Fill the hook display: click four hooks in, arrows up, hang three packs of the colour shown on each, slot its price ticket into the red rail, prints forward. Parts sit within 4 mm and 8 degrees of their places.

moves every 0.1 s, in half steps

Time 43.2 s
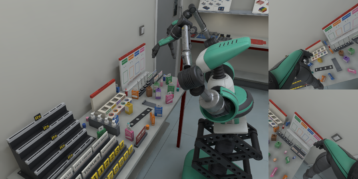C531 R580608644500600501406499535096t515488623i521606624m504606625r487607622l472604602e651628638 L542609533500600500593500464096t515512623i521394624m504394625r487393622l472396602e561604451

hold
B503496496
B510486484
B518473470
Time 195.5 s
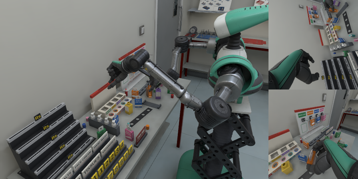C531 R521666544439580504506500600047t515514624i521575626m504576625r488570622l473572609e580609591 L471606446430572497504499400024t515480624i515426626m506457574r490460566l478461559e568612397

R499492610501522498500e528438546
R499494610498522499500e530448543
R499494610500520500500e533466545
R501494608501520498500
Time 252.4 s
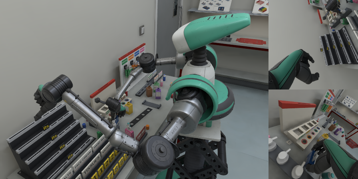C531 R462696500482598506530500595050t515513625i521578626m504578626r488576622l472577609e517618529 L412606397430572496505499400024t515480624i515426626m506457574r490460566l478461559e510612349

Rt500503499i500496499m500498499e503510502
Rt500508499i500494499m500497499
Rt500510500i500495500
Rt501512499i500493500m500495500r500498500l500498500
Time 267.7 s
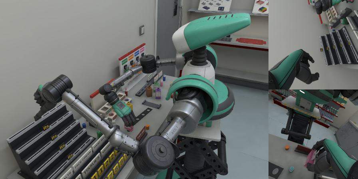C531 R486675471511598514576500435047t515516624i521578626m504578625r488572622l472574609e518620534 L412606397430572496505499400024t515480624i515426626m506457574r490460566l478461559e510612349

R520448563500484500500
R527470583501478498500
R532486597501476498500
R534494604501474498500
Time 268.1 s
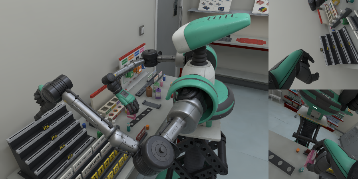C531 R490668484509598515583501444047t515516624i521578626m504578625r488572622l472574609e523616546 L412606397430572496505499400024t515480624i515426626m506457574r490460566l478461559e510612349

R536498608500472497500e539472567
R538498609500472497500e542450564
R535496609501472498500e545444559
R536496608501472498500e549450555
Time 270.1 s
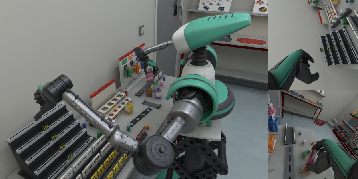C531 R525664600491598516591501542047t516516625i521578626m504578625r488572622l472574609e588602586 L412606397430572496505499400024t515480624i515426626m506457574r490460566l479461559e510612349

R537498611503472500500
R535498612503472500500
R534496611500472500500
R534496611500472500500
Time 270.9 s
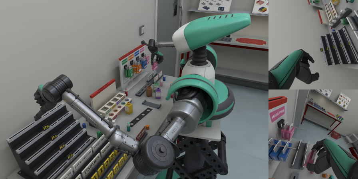C531 R539663645486598512568501574047t516516625i521578626m504578625r488572622l472574609e606610584 L412606397430572496505499400024t515480624i515426626m506457574r490460566l479461559e510612349

R528498609502474501500t499511498
R520500603502476501500
R504500584503482500500
R492502564503488500500
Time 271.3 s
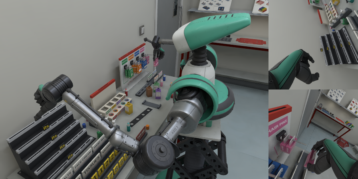C531 R543663665484598509555501584047t514516624i521578626m504578625r488572622l472574609e603609585 L412606397430572496505499400024t515480624i515426626m506457574r490460566l479461559e510612349

R483500542
R485500524503498500500
R490500510
hold
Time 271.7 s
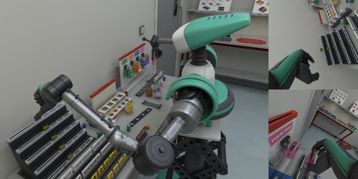C531 R540663670484598509553501585047t514516624i521578626m504578625r488572622l472574609e597607586 L412606397430572496505499400024t515480624i515426626m506457574r490460566l479461559e510612349

hold
R500500500502500501500
hold
Rt502511499
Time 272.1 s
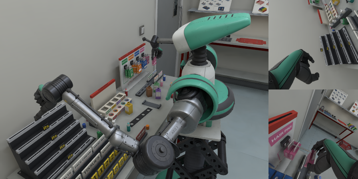C531 R540663671483598510553500585047t514516624i521578626m504578625r488572622l472574609e597607586 L412606397430572496505499400024t515480624i515426626m506457574r490460566l479461559e510612349

hold
hold
R499498502
R498496503503498502500
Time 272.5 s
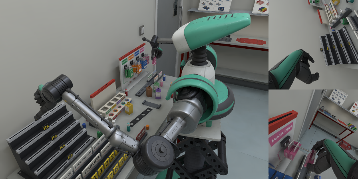C531 R540663671483598510553500585047t515516625i521578626m504578625r488572622l472574609e597607586 L412606397430572496505499400024t515480624i515426626m506457574r490460566l479461559e510612349

R492494507506496502500
R490494510508496503500
R479498514
R473502519503498502500
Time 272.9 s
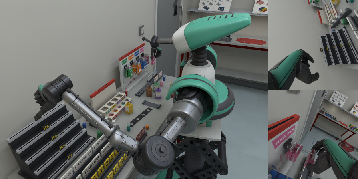C531 R537663673481597514551498586047t516516625i521578626m504578625r488572622l472574609e596607586 L412606397430572496505499400024t515480624i515426626m506457574r490460566l479461559e510612349

R466502522
R467504520
R474502515
R487502508
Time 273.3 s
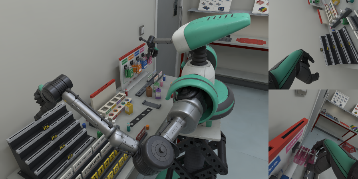C531 R530663677481597514550498587047t516516625i521578626m504578625r488572622l472574609e587606587 L412606397430572496505499400024t515480624i515426626m506457574r490460566l479461559e510612349

hold
R500500500t500511499
R500502500
R498504499
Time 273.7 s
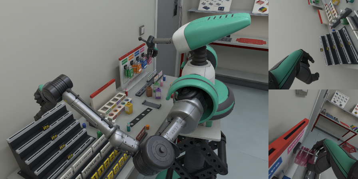C531 R530664677480597514550498587047t515516625i521578626m504578625r488572622l472574609e585606587 L412606397430572496505499400024t515480624i515426626m506457574r490460566l479461559e510612349

hold
hold
hold
R502500501t500505499i500496499m500498500
R502502501t501500500i500499500m500499500
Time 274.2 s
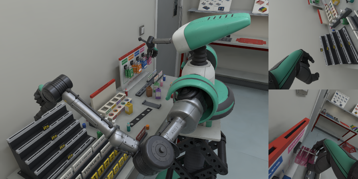C531 R530664677480597514550497587047t515516625i521578626m504578625r488572622l472574609e585606587 L412606397430572496505499400024t515480624i515426626m506457574r490460566l479461559e510612349

R500502500t500499500i500501500m500501500r500501500l500501500
Rt500499500i500502500m500502500r500502500l500502500
Rt500499500i500503500m500503500r500503500l500503500
Rt500498500i500503500m500503500r500504500l500504500
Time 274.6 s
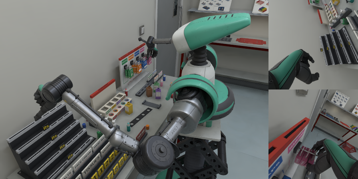C531 R530665677480597514550497587052t515513625i521580625m504580625r488574622l472576609e585606587 L412606397430572496505499400024t515480624i515426626m506457574r490460566l479461559e510612349

R501492498t500492500i500508500m500508500r500513500l500512500
R505478496t500487500i500512500m500513500r500518500l501514499
R509456492t500486500i500513500m500514500r500518500l501514498e520484500 Le501500498
R511438488500502500500m500508500
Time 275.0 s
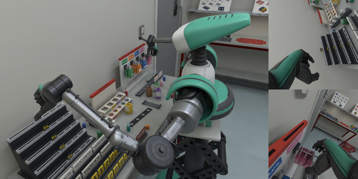C531 R531660676480597514550497586076t515502625i521592626m504593626r488592622l472591608e588605587 L412606397430572496505499400024t515480624i515426626m506457574r490460566l479461559e510612349

R507430475500506500500l500505498
R500434460500514500500l500503499
R483454439500526497500
R469476421500536497500
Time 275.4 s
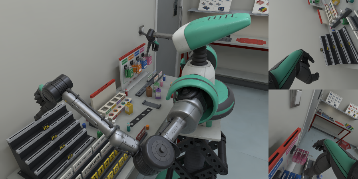C531 R531648668482597516559497581084t515497625i521596626m504596626r488596622l473595607e592602586 L412606397430572496505499400024t515480624i515426626m506457574r490460566l479461559e510612349

R455496408500544497500
R449506398498550499500
R446510396498552499500
R449510396498552499500
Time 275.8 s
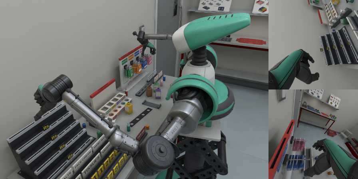C531 R523647651487597521579498561084t515497625i521596626m504596626r488596622l473596606e583600586 L412606397430572496505499400024t515480624i515426626m506457574r490460566l479461559e510612349

R449510396498552499500e423486489
R447512394498552499500e422486484
R446512396498552499500e417490480
R446512396498552499500e416482471
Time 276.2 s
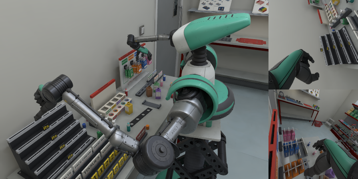C531 R513650630495597524596498528084t515497625i521596626m504596626r488596622l473596606e567597583 L412606397430572496505499400024t515480624i515426626m506457574r490460566l479461559e510612349

R446510396498552499500e416468461
R447510397498552499500e415470456
R447510397500552500500e422478454
R447510397499552502500e429486454
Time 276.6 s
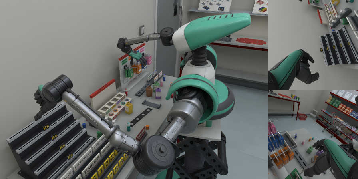C531 R503652609504597523600498492084t515497625i521596626m504596626r488596622l473596606e551592574 L412606397430572496505499400024t515480624i515426626m506457574r490460566l479461559e510611349

R447512397499552502500e435494453
R447512397499552502500e441506458
R446512396499552502500e448516463
R446510396499552502500e455518466
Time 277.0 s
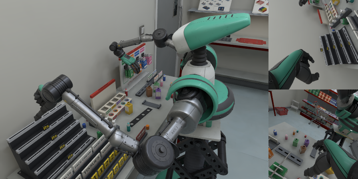C531 R491654585512597520588499452084t515497625i521596626m504596626r488596622l473596606e539592566 L412606397430572496505499400024t515480624i515426626m506457574r490460566l479461559e510612349

R449512396499552502500
R449512396499552502500
R447514397499552502500
R447514397499552502500
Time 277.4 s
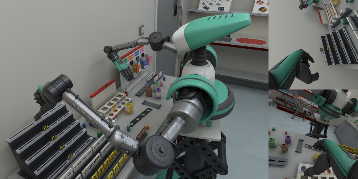C531 R481656564517598514565499424084t515497625i521596626m504596626r488596622l473596606e533596560 L412606397430572496505499400024t515480624i515426626m506457574r490460566l479461559e510612349

R447512397499552502500
R449512396499552502500
R449512396500552503500
R449512396502554501500
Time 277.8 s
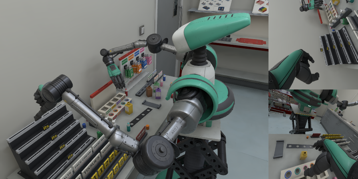C531 R471658542520598507534500406084t515497625i521596626m504596626r488596622l473596606e530597557 L412606397430572496505499400024t515480624i515426626m506457574r490460566l479461559e510612349

R449512396499554502500
R449512396499552502500
R449512396499552502500
R449512396500552503500
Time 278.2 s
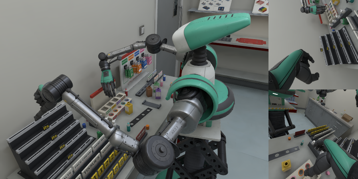C531 R461660521521598500498500400084t515497625i521596626m504596626r488596622l473596606e528596554 L412606397430572496505499400024t515480624i515426626m506457574r490460566l479461559e510612349

R449514396500554503500
R449512396500554503500
R449512396502554501500
R449512398502552501500
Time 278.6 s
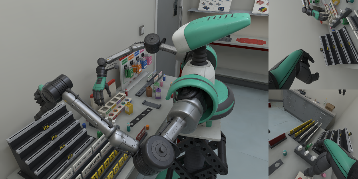C531 R451662500519598493461501408084t515497625i521596626m504596626r488596622l473596606e525594548 L412606397430572496505499400024t515480624i515426626m506457574r490460566l479461559e510612349

R451516400500552503500e481504465 Le500500500
R455520403500550503500e479510464
R466532416499540502500
R478546436499530502500
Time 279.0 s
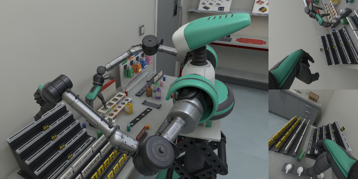C531 R442666480515598488434501425084t515497625i521596626m504596626r488596622l473596606e521595540 L412606397430572496505499400024t515480624i515426626m506457574r490460566l479461559e510612349

R491558458500518503500
R501560476
R504550488499504502500
R504532495
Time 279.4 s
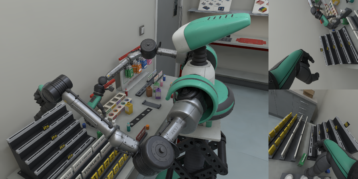C531 R441677474514598487428501430084t515497625i521596626m504596626r488596622l473596606e519599536 L412606397430572496505499400024t515480624i515426626m506457574r490460566l479461559e510612349

R502514497
R501504498
hold
hold
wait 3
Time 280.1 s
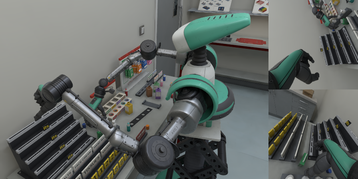C531 R441680474513598486428500431084t515497625i521596626m504596626r488596622l473596606e519600536 L412606397430572496505499400024t515480624i515426626m506457574r490460566l479461559e510612349

R506522495500498500500t500504500i500495500m500495500r500495500l500495502
R512546487500496500500t500510500i500490500m500489500r500489500l500490503
R516564482500496500500t500510500i500489500m500489500r500488500l500489502
R515566484499496502500t499510500i500489500m500488500r500488500l500489500
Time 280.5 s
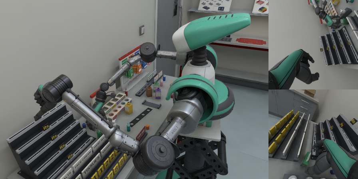C531 R443688472513598486429500429067t516505625i521587626m504587626r488587622l473586610e518605535 L412606397430572496505499400024t515480624i515426626m506457574r490460566l479461559e510612349

R511552488t499510500i500489500m500488500r500488500
R508532493t500509500i500490500m500495500r500495500l499498499
R502516497t500509500i500495500m500494500r500495500l500497500
R503512500t500499499i500499499m500498499r500495500l500494500
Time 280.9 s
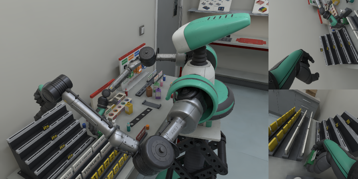C531 R445696470513598486430499429049t515513625i521577626m504578626r488577622l472579609e517610534 L412606397430572496505499400024t515480624i515426626m506457574r490460566l479461559e510612349

Rt500503499i500497499m500497499
Rt501508499i500494499m500497499
Rt501511499
Rt500512499i500493500m500495500r500498500l500498500
R500500500t500512499r500497500l500497500
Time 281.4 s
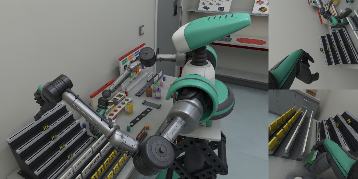C531 R445696470513598486430499429047t515514624i521576625m504576626r488571622l473573609e517610534 L412606397430572496505499400024t515480624i515426626m506457574r490460566l479461559e510612349

R500494500
R500486500m500495499
R500464500
R500442500
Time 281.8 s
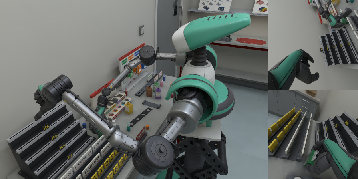C531 R445691470513598486430499429047t515514624i521576626m504576626r488569622l473571609e517608534 L412606397430572496505499400024t515480624i515426626m506457574r490460566l479461559e510612349

R499418502
R500404503501498498500
R506406515500488500500
R514422528498476499500
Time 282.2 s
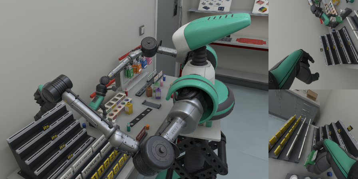C531 R445675471513598487432499427047t515514624i521576626m504576626r488569622l473571609e520596537 L412606397430572496505499400024t515480624i515426626m506457574r490460566l479461559e510612349

R524450551498462499500
R532470567498450499500
R538486582498440499500
R540492586498436499500
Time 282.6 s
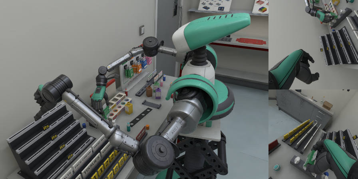C531 R452667487517598493465500406047t515514624i521576626m504576626r488569622l473571609e523598546 L412606397430572496505499400024t515480624i515426626m506457574r490460566l479461559e510612349

R542496587498434499500
R543496585498434499500
R543496588498434499500
R543496588498434499500
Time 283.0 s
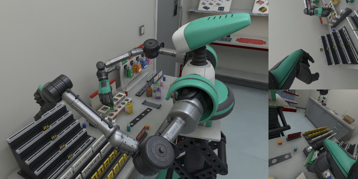C531 R461666505518598501510499401047t515514624i521576626m504576626r488569622l473571609e524603549 L412606397430572496505499400024t515480624i515426626m506457574r490460566l479461559e510612349

R543498588501434498500
R543498588501434498500
R543496588500434500500
R545496589498436499500
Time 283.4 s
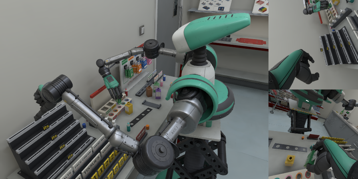C531 R469666523515598510554500416047t515514624i521576626m504576626r488569622l473571609e525603550 L412606397430572496505499400024t515480624i515426626m506457574r490460566l479461559e510612349

R546496588500436497500
R546498588501434498500
R545496587501434498500e517480523
R545496589501434498500e525474529
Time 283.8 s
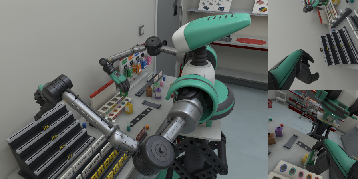C531 R478665542510598516586500449047t515514624i521576626m504576626r488569622l473571609e528601555 L412606397430572496505499400024t515480624i515426626m506457574r490460566l479461559e510612349

R545496589498434499500e532472534
R546498588498436499500
R546496588500436500500
R547498591501434498500
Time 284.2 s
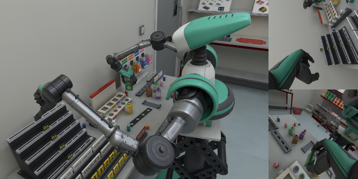C531 R487664560501598519600500493047t515514624i521576626m504576626r488569622l473571609e536595564 L412606397430572496505499400024t515480624i515426626m506457574r490460566l479461559e510611349

R547496591500434500500
R545498589498436499500
R545498589498436499500
R545498589500434500500
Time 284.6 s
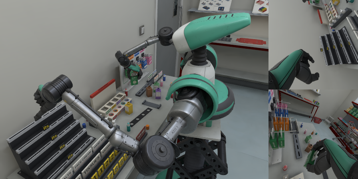C531 R495663579493598517592500538047t515514624i521576626m504576626r488569622l473571609e550591574 L412606397430572496505499400024t515480624i515426626m506457574r490460566l479461559e510611349

R547496591500434500500e594486541
R545496589500436500500
R537498586500440500500e601522536
R527500581500444500500e594542531
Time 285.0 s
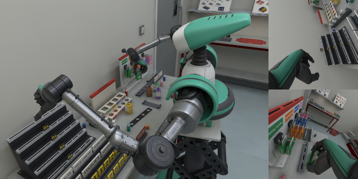C531 R503662597486598512567500574047t515514624i521576626m504576626r488569622l473571609e570591582 L412606397430572496505499400024t515480624i515426626m506457574r490460566l479461559e510612349

R510504570500458500500e565538520
R493504555500472500500e533528510
R485504536503486500500e505518504
R484504518503494500500e494508501
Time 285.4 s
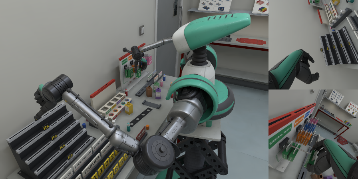C531 R502663607484598510553499585047t515514624i521576626m504576626r488569622l473571609e579597585 L412606397430572496505499400024t515480624i515426626m506457574r490460566l479461559e510612349

R490502507e493502500
Re497504500
hold
hold
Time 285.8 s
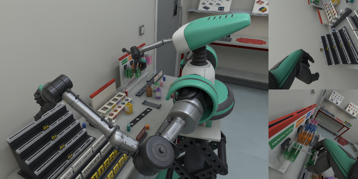C531 R501663607484598511552499585047t515514624i521576626m504576626r488569622l473571609e578598585 L412606397430572496505499400024t515480624i515426626m506457574r490460566l479461559e510612349

hold
hold
Rt501512499i499493499
hold
hold
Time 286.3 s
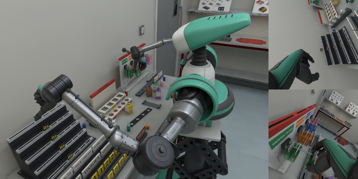C531 R501663607484598511553499585047t515514624i521576626m504576626r488569622l473571609e578598585 L412606397430572496505499400024t515480624i515426626m506457574r490460566l479461559e510612349

R499500502500498503500
R495502504502494504500
R487502508502492504500
R478504513502494504500
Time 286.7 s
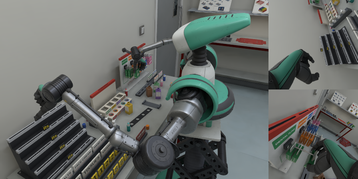C531 R499663609481598511549500587047t515514624i521576626m504576626r488569622l473571609e579599585 L412606397430572496505499400024t515480624i515426626m506457574r490460566l479461559e510612349

R468506519
R466506522502498501500
R472504517
R484500511
